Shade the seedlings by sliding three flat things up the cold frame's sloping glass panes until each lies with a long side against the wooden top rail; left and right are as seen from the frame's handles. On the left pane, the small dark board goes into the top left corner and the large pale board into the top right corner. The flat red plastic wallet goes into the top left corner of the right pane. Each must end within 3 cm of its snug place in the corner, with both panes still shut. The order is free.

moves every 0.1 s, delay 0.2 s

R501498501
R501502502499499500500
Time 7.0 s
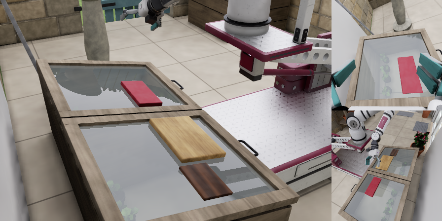C533 R468606575449559562586534538120e527521469

R501508503497499499500
R502520508494497498500
R503532512491495498500
R505541516488493497500
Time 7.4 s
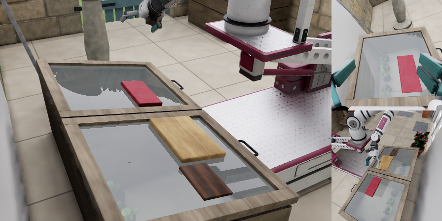C533 R468608576448562560586535538120e524521470

R506546517486492496500
R507548519485492496500
R507548520485492496500
R508548521485492496500
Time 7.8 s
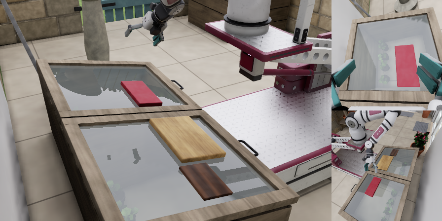C533 R470630583446575539583538540120e497534488

R509548522485492496500
R509548521485491495500
R508549520484491495500
R506549517485492496500e483543561
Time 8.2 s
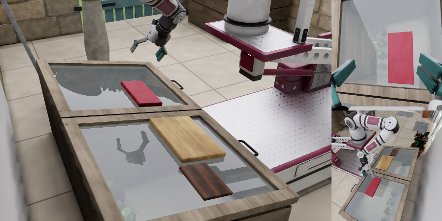C533 R474652592448584515581542541120e478551516

R504549514485492496500e491543554
R501548510486492496500e497539547
R499544505487493496500e501533538
R498535501490495497500
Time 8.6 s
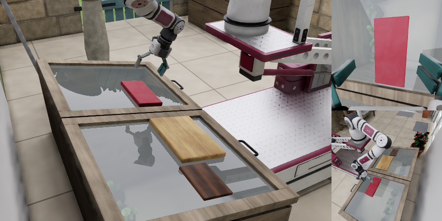C533 R475674598453587490578547541120e473569541

R498522499494497498500
R498509499497498499500
R499502500
hold
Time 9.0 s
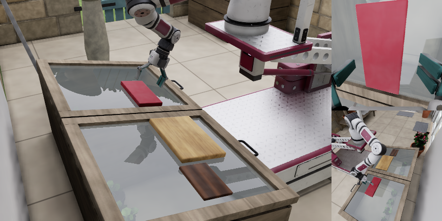C533 R474686598456587478578549540120e474577549

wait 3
R500497499
R500496499
hold
hold
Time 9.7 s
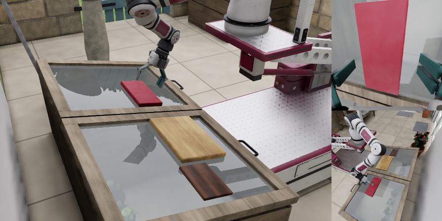C533 R474686598457587478578549540120e474577549

R500499500
R499504500
R497510498
R493514496
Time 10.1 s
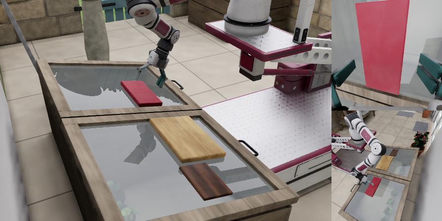C533 R474686598457587478578549540120e475577549

R489514495
R487508494
R486500493
R484495492
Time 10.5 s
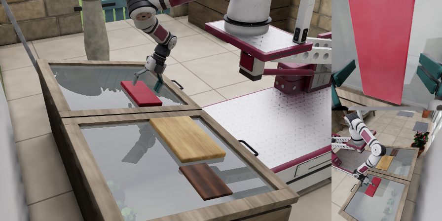C533 R469692596457587477577549540120e475580548

R482493491
R477492487e499491486
R471490482499500501500e499489482
R467488479
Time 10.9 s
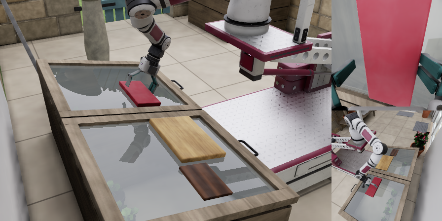C533 R463691593457587478578549540120e475577546

R466488478
R466488477500501501500
R466488477
R467489477499500502500
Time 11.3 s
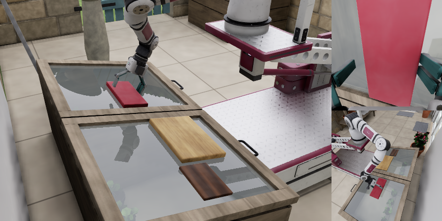C533 R446686583456587477577550539120e474569536

R467489477
R467488476e502491485
R466487477500500501500
R467488478
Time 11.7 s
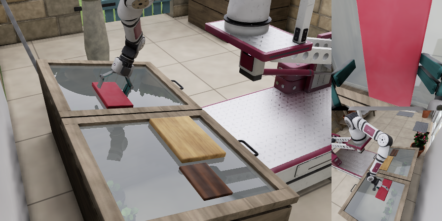C533 R431682572455586477577551539120e474564530

R467489478499500501500
R466488478
R466488480
R468489482499500502500e501500496
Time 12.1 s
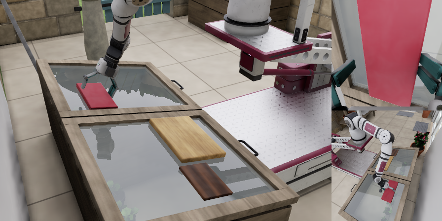C533 R419678564454586476576552539120e475561527

R472490485
R481493491
R488494494
hold
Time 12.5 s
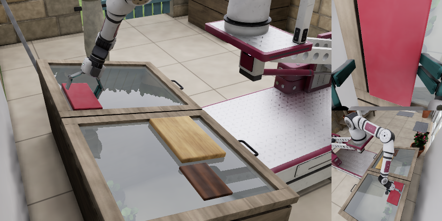C533 R405674557453585476576553538120e475560526

hold
R503494500
R509491502
R523489503
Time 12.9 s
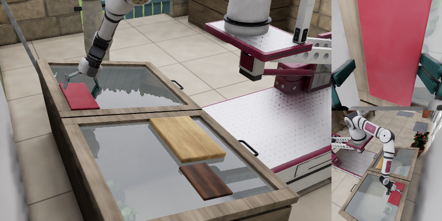C533 R404674556453585476576553539120e475560526

R536489502501500500500
R545490497501500499500
R549493493e508489477
R551497490501500498500
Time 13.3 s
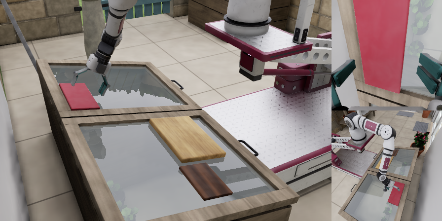C533 R415670557453585476576553539120e476554522

R551500488
R552501486
R551502485500500498500
R550503484501500498500e512504476
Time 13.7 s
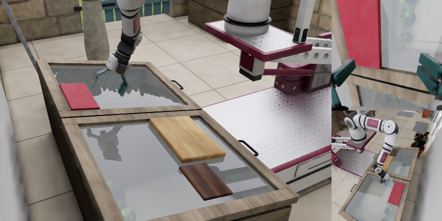C533 R437670552455586477577551539120e480550512

R550504483501500498500e513507475
R549505483e513510477
R549506483500500498500
R548506483
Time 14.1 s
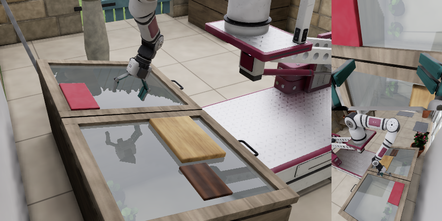C533 R459672545457587479578549539120e485551502

R547506483501499499500
R549507482501499499500
R548508482500500498500
R548508482
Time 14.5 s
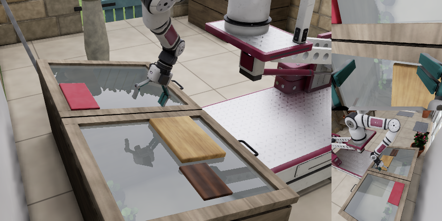C533 R480675537458588479579547540120e491556492

R548508482
R548509483
R547510482e527524477
R547511482e529525479
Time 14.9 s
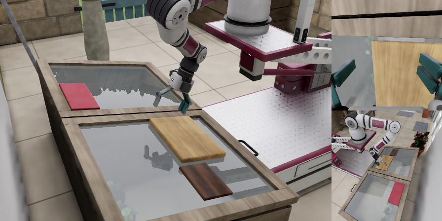C533 R501679529459589479580546540120e499564484

R547511483e528523482
R543512484500500500500e525521486
R537512486e522519489
R527509490e515514493
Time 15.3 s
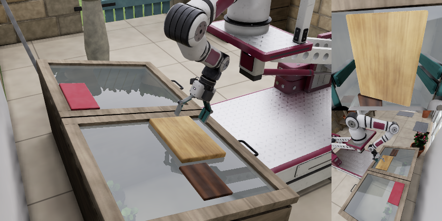C533 R522684521459589480580545540120e511575475

R517505495
R507502498
R502500499
hold
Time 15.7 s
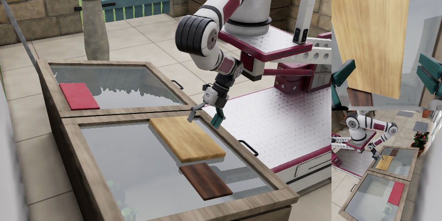C533 R532688517459589480580545540120e518581471

R500498500
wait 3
R500499501
hold
hold
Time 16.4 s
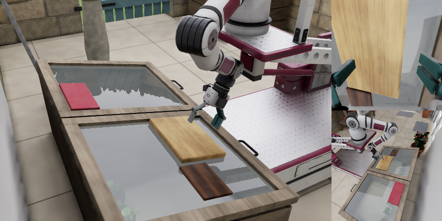C533 R532688517460589479580545540120e518581471

hold
R499504499
R497510496
R494515494
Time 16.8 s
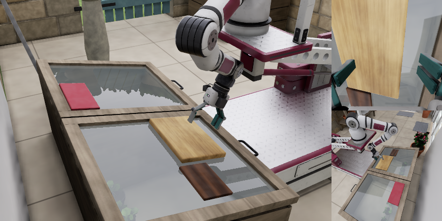C533 R532689517460589479580545540120e518581471

R492516492
R489510492
R487502492
R486496492
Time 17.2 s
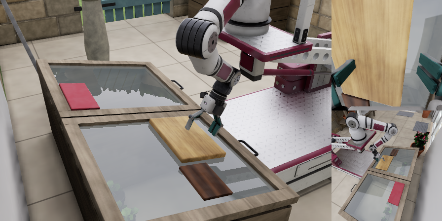C533 R528696514459589479580545540120e518582472

R484494492
R478492490
R470491486e486472502
R465489483e484468505
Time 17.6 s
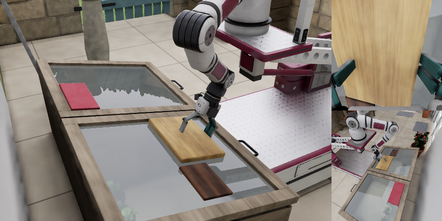C533 R521695510460589480580545540120e515575472

R461488482
R461488483
R460488483499500502500
R461488483
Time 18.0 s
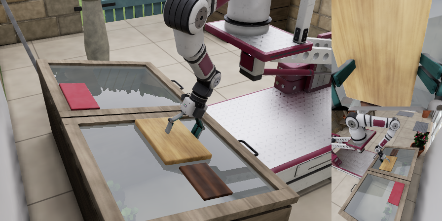C533 R506691504460589480580545541120e509562474

R461487482499500502500
R460487482
R461488483499500502500
R460487482
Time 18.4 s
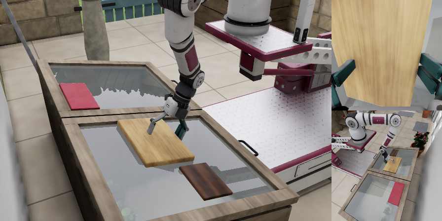C533 R490687497459589479579546541120e506552476

R461487482498500502500
R461487482498500503500
R462487482e492487510
R465488482
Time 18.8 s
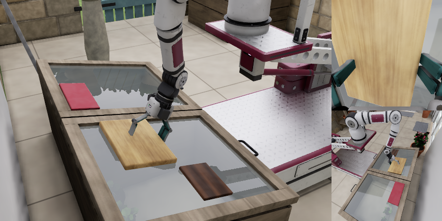C533 R477683491458588479579547540120e504546479

R469489484499500502500
R478491488
R486493492
R492495496
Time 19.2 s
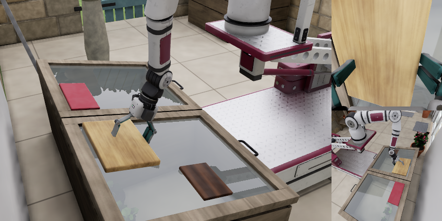C533 R463679484456587478578549540120e501540482

hold
hold
R502494501
R509490502
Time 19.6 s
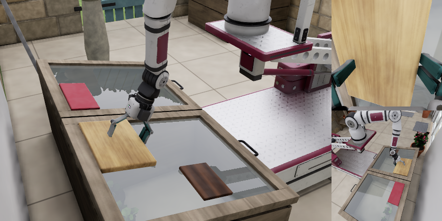C533 R461679483457587478578549540120e501539483

R524487503
R538486501500500499500
R547488495
R550491488
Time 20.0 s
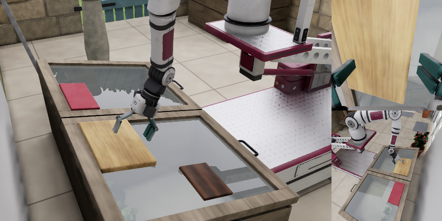C533 R468675484456587478577549540120e503537481

R551496483
R550499480501500499500
R548502478
R547504475e541505478
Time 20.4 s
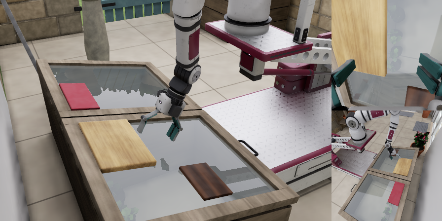C533 R490672478457587478578549540120e516534471

R548507475e543507479
R547508475e546509481
R547510473e547509483
R544511474e545511486
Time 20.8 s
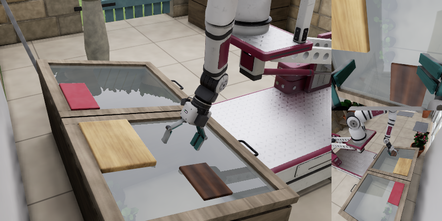C533 R514676466458588479578548540120e540536459

R542512476e543513489
R536514480e538515492
R526511486e527512495
R515506492499500501500
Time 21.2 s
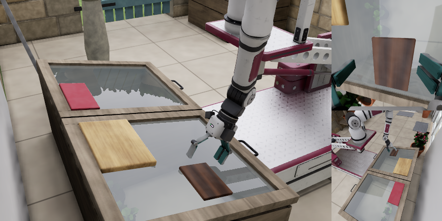C533 R530681456457588479578548540120e555540455

R507502496
hold
hold
hold
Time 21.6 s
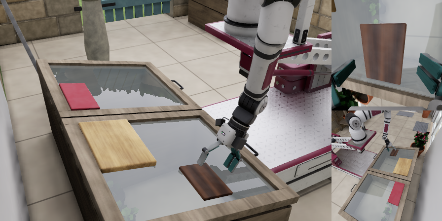C533 R536685453457587478578549540120e564544453

hold
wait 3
R498503500
R496509498
R494513495
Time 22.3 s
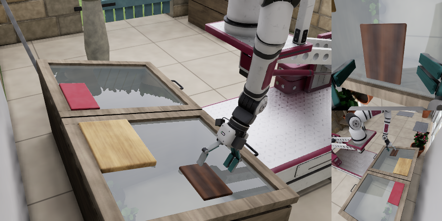C533 R535685453457587478578549540120e564545453

R492511493
R489506493
R487500493
R485495492
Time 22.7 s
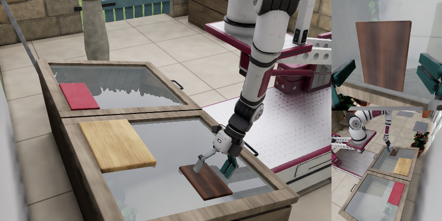C533 R532691450457587478578549540120e562550453

R482493490e487495502
R477491486499499501500e487493502
R472489482499498502500e488493502
R470489479500497502500e489495502
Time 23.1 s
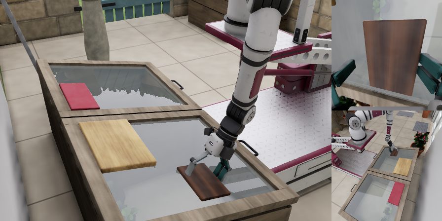C533 R523689445456587478577549540120e557548453

R469488476500497502500e490495502
R468487474499497502500e490496502
R468487474499498502500e491497502
R469487475498499502500e491499502
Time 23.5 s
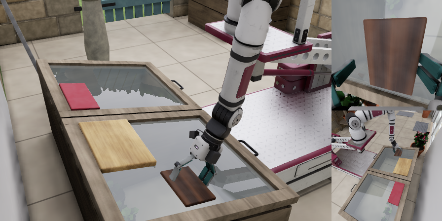C533 R512685437455586476575551543120e554546454

R469488476498500502500e494502501
R468488476498502502500e496505500
R469487475498503502500e497505500
R469487477498503502500
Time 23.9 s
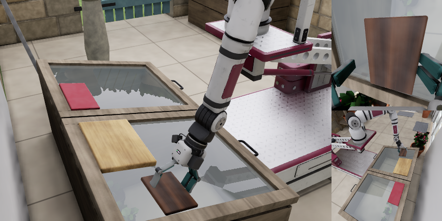C533 R496680424453584474573554542120e550545455

R467487478498503502500
R469488482498502502500
R472489485498501502500
R480492490
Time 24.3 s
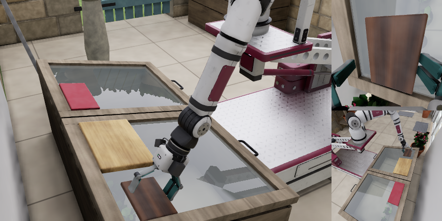C533 R482676415449582474573557538120e549548455

R488494494499500502500
R495496498
hold
R497496499
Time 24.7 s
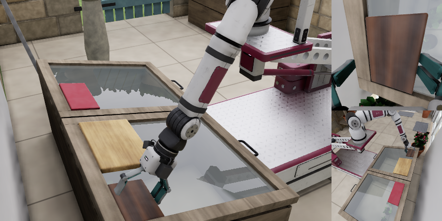C533 R477674412449582474573558537120e548550455

hold
R498496499
R503494502499500501500
R510492506500500500500
R524490513
R535486518501500499500
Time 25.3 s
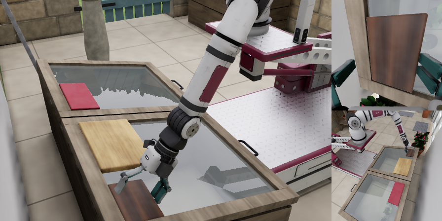C533 R478673413449582474573558537120e548548455

R542481522501500498500
R544479524501500497500e515463504
R542479523e515466505
R538480520501500498500
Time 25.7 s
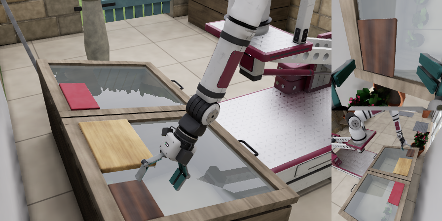C533 R495666421451583474574555538120e555534456

R528485515
R516490509501501499500
R508495505
hold
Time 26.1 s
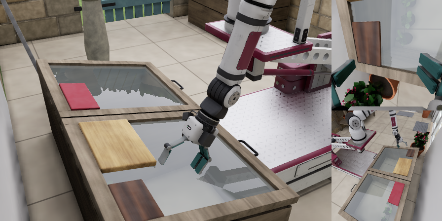C533 R507660427452584475575554539120e559526457

R500498501
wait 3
R501498500
hold
hold
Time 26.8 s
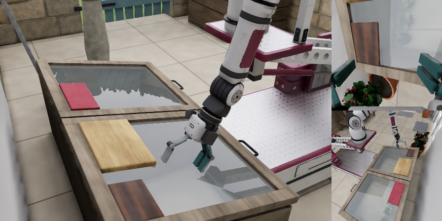C533 R508660428452585476575553538120e561525457

hold
hold
hold
hold
